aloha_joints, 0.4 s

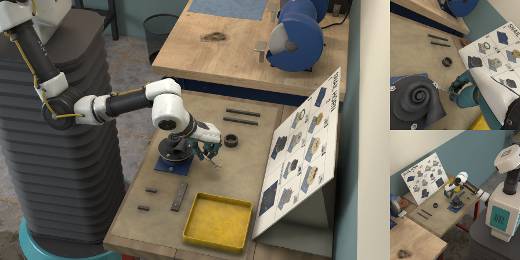R joints 20 14 94 35 -81 -35, 530 -253 52, 3 -2 -100, 79 62 1, 3, tips 14 39 124, 24 55 126, 6 59 127, -10 43 56, -22 42 51. Torso joints 416. Base. Camera 683 -1252 1010, -13 75 -65, 98 17 0
[0.353, 0.249, 1.633, 0.613, -1.417, -0.612, 0.03, 0.014, 0.039, 0.124, 0.024, 0.055, 0.126, 0.006, 0.059, 0.127, -0.010, 0.043, 0.056, -0.022, 0.042, 0.051, 0.416, 0.000, 0.000, 0.000]

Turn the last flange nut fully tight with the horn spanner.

[0.376, 0.254, 1.602, 0.661, -1.443, -0.694, 0.00, 0.018, 0.049, 0.121, 0.022, 0.046, 0.122, 0.006, 0.048, 0.122, -0.010, 0.042, 0.056, -0.021, 0.041, 0.051, 0.415, 0.000, 0.000, 0.000]
